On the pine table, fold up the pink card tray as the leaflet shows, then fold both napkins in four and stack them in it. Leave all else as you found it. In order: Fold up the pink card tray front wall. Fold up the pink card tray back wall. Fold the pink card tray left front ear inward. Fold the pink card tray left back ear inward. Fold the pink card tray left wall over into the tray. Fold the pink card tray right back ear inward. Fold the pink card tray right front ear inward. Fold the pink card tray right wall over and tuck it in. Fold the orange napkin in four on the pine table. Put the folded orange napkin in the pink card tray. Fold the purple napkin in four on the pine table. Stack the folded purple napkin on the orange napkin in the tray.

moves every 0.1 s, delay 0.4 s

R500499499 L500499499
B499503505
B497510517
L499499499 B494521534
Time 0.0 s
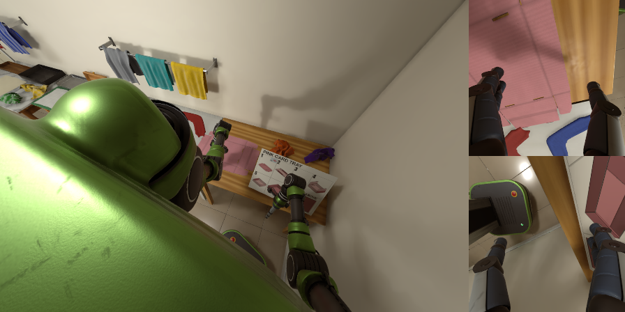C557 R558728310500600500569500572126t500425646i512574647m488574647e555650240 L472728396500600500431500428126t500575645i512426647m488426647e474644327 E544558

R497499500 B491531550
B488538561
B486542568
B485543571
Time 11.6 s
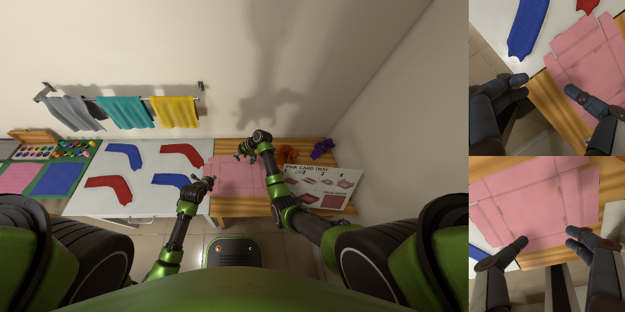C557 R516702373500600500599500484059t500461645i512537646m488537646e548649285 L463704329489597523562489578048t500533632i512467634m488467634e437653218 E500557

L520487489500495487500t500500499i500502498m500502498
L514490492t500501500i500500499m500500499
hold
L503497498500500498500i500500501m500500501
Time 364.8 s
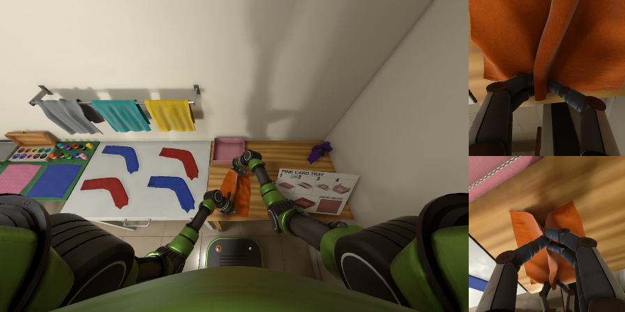C557 R507732367500600500594500467000t500495641i512506644m488506644e545650281 L490752310500600500597500477007t500510640i512486643m488486643e443657242 E500557

Lt500509503i500490503m500490503
Lt500508502i500490502m500491502
Lt500507502i500492502m500492502
Lt500506501i500493502m500493502
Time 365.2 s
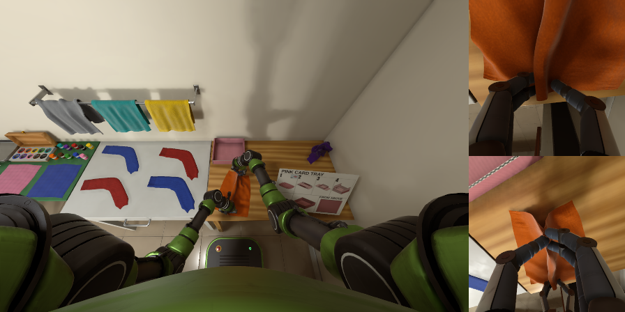C557 R507732367500600500594500467000t500495641i512506644m488506644e545650281 L490752310500600500597500477017t500518643i512484645m488484644e443657243 E500557

Lt500498500i500501501m500500501
Lt500491498i500507499m500507499
Lt500483495i500512497m500512497
Lt500482493i500514496m500514496
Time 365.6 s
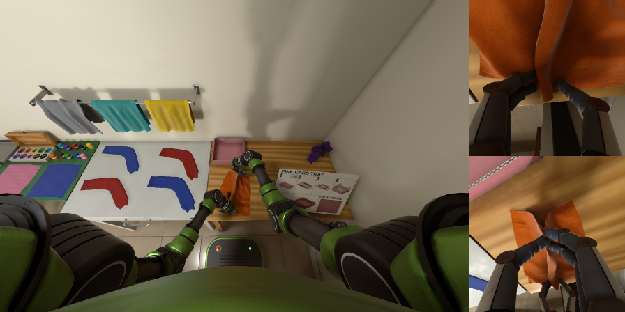C557 R507732367500600500594500467000t500495641i512506644m488506644e545650282 L490751310500600500597500477032t500525645i512476646m488476646e443657243 E500557

Lt500485494i500513496m500513496
Lt500493498i500507499m500507499
Lt500500502i500502501m500502501
Lt500504503i500499502m500499502
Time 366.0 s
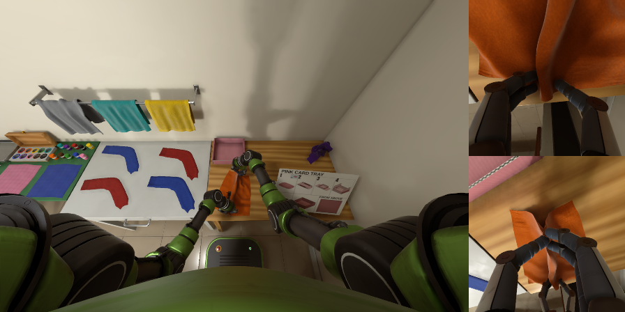C557 R507732367500600500594500467000t500495641i512506644m488506644e545650282 L490752310500600500597500477015t500515643i512483645m488483645e443657243 E500557

Lt500504504i500498502m500498502
Lt500502502i500499501m500499501
hold
Lt500498499i500502500m500501500
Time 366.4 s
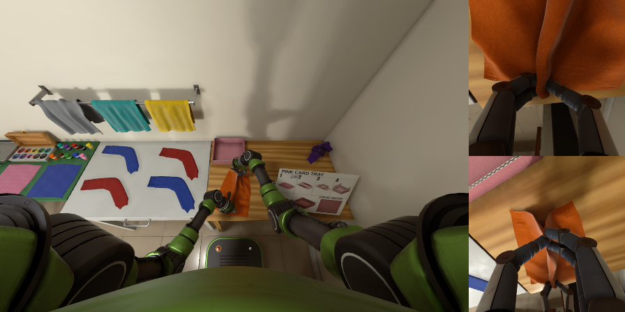C557 R507732367500600500594500467000t500495641i512506644m488506644e545650281 L490752310500600500597500477000t500507640i512491644m488491643e443657242 E500557

Lt500492496i500506498m500506498
Lt500486493i500511496m500511496
Li500510496
Lt500489495i500510496m500509497
Lt500489495
Lm500509496
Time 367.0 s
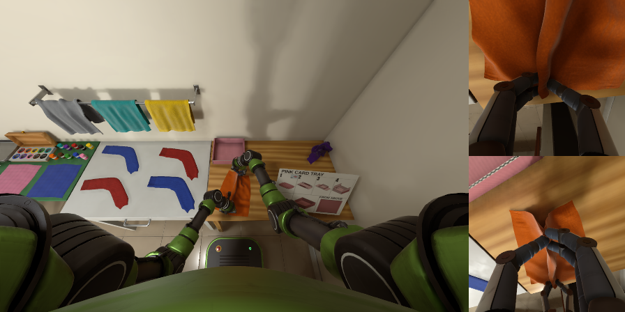C557 R507732367500600500594500467000t500495641i512506644m488506644e545650281 L490752310500600500597500477000t500506641i512492644m488492644e443657242 E500557

Lt500488494i500510496m500510496
hold
hold
R500496500500499500500 L500494499
R500492500500498500500 L500488500500501500500
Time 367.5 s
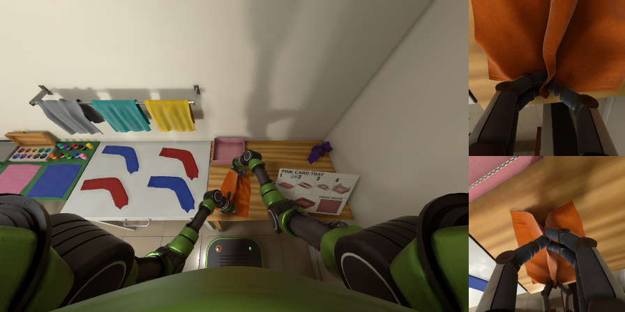C557 R507732367500600500594500467000t500495641i512506644m488506644e545650281 L490752310500600500597500477000t500505641i512493644m488493644e443657242 E500557

R500488501500497500500 L500481501500502500500
R500486501 L499477501
R500485501500499500500 L499473501500502500500
R499483502500501500500 L498471502500503500500
R499481503500503500500 L498468503501504502500
R499480504500504500500 L496466504501505503500
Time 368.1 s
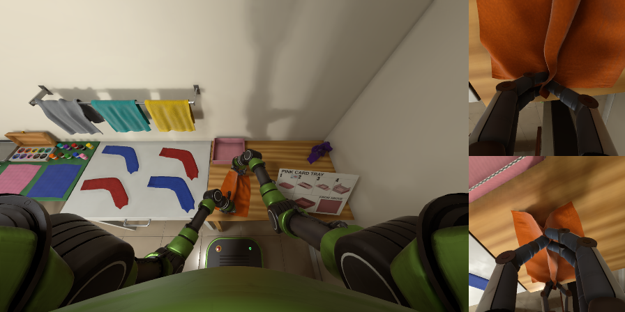C557 R507730367500600500595500469000t500495641i512506644m488506644e545650281 L490748310500600500597500476000t500505641i512494644m488493644e442657241 E500557

R500479505500504500500 L495464506501505505500
R500479505500504500500 L493462507501506505500
R500479506500504500500 L491462509502506506500
R500481507500505500500 L489464510502507506500
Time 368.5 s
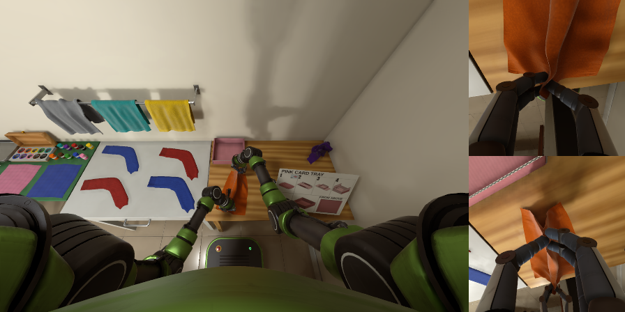C557 R507724368500600500595500468000t500495641i512506644m488506644e545650281 L489739311499600501596501473000t500505641i512494644m488493644e441657239 E500557

R499482509500507500500 L486468512502508506500
R498484510500509500500 L484473514503509507500
R496484511500510500500 L481476517503510507500
R495485512500510500500 L478479521504511508500
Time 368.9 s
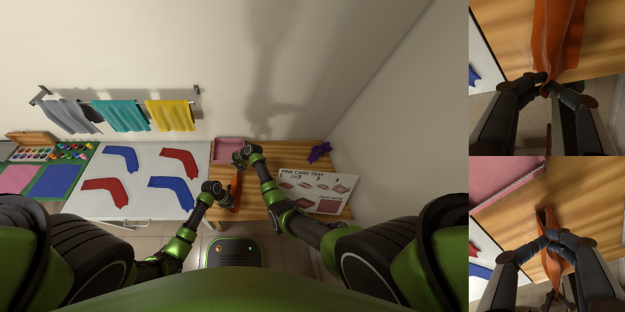C557 R507718370500600500593500463000t500495641i512506644m488506644e545650281 L487727314494600503594506467000t500505641i512494644m488493644e441657239 E500557

R494487512500510500500 L474482524504511508500
R494489513501510500500 L472484525504511508500
R494492513501510500500 L471488526504511508500i500510496
R494494513501510500500 L472491525504511508500
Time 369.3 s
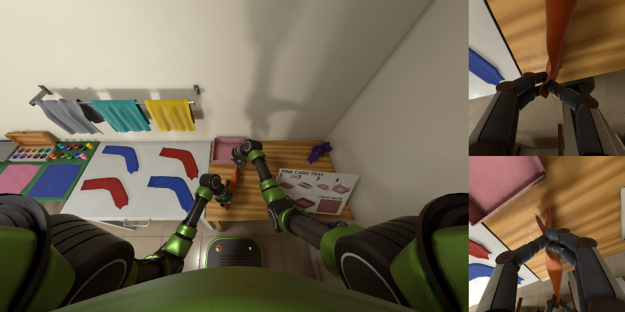C557 R506714373500600500590500456000t500495641i512506644m488506644e545649283 L482720318488599506590513459000t500505641i512494644m488493644e442657241 E500557

R494496512500510500500 L474495525505511508500
R493498511500510500500 L476497524505511507500
R493499511500509500500 L477499523505510507500
R493499510500508500500 L479500522505509506500
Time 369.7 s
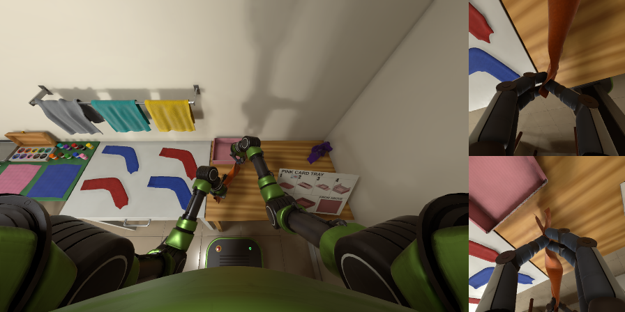C557 R504710378500600500584500446000t500495641i512506644m488506644e543648285 L474714326482598512583522449000t500505641i512494644m488493644e444657245 E500557

R494499509501508500500 L480500520505508506500
R494499508501507500500 L482499519504507505500
R494500507500507500500 L484499517504507504500
R495499506500505500500 L486499515503506504500
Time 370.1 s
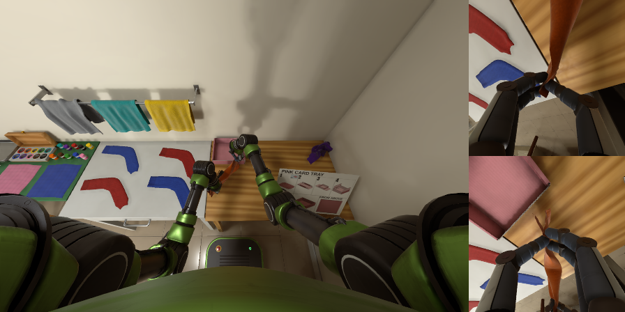C557 R502709382500600500577500437000t500495641i512506644m488506644e541646289 L464713335475595520574532440000t500505641i512494644m488494644e445657250 E500557

R497499504500504500500
R499499502 L495499505
R500499500 L499499501501501501500
hold
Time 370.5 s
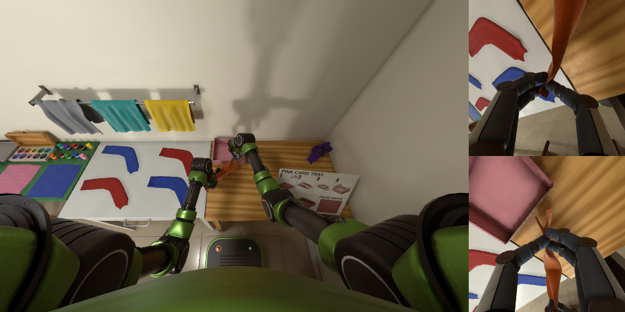C557 R500710385500600500572500431000t500495641i512506644m488506644e540644291 L459713341473592527567538436000t500505641i512494644m488494644e446657253 E500557

hold
hold
L500500499
hold
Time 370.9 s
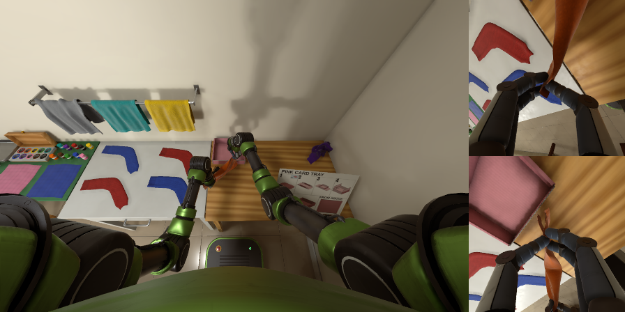C557 R499709386500600500570500429000t500495641i512506644m488506644e539644292 L457713343471591529564540435000t500505641i512494644m488494644e446657254 E500557

hold
L501500499
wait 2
R502503497 L502503497
R504507496 L503507495
R507511494501500501500 L505510492
R509511492 L507511490501500501500
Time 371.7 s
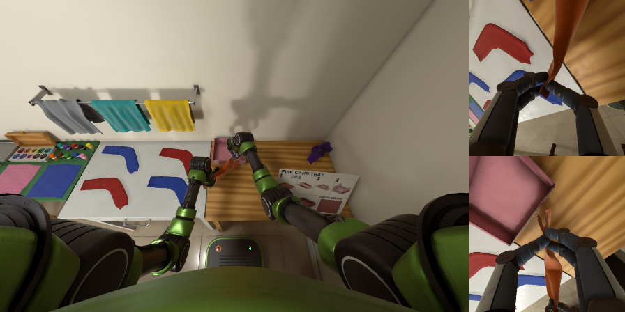C557 R499709386500600500570500429000t500495641i512506644m488506644e539644292 L457713343471591529564541435000t500505641i512494644m488494644e446657254 E500557

R511511490 L509510488
R512509488501500501500 L512509486
R514509485501500501500 L514507485501500501500
R515509483 L516507484
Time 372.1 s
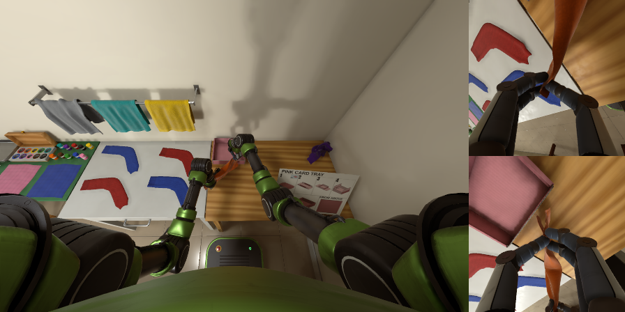C557 R501712385499600500570501429000t500495641i512506644m488506644e540645290 L458716342471591529564541435000t500505641i512494644m488494644e446657252 E500557

R517510482501500501500 L516508483501500501500
R517510482501500501500 L517509482
R517512482501500501500 L517511482502500501500
R517513482501500501500 L517512482
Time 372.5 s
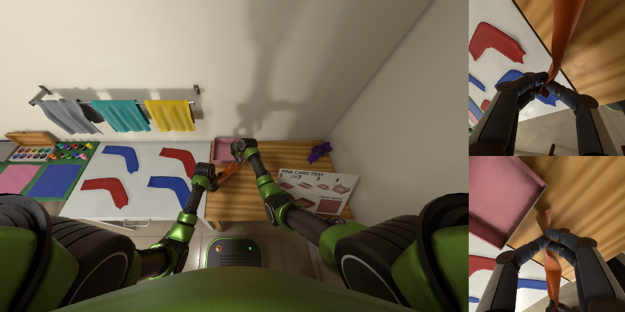C557 R505715381498600501570502429000t500495641i512506644m488506644e543648285 L462719338470590530563543436000t500505641i512494644m488494644e445657249 E500557

R518514482501500501500 L517513482
R518515482501500501500 L517514482501500500500
R517517482501500501500 L517515482501500500500
R517518482 L517517482501500501500
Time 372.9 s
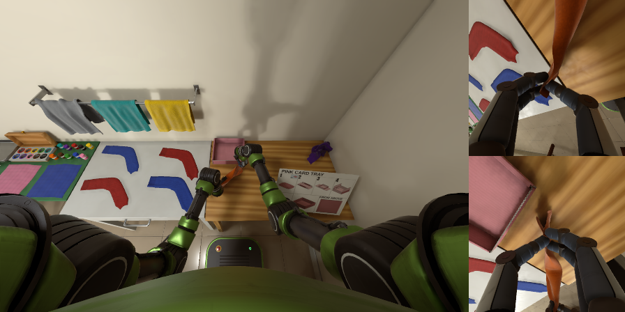C557 R509719376497600502570504429000t500495641i512506644m488506644e545650280 L467722333469590531563544436000t500505641i512494644m488494644e444657246 E500557

R516519482501500501500 L516517483
R516519483 L516518483501500501500
R515520483501500501500 L516518484
R515520484 L515519484
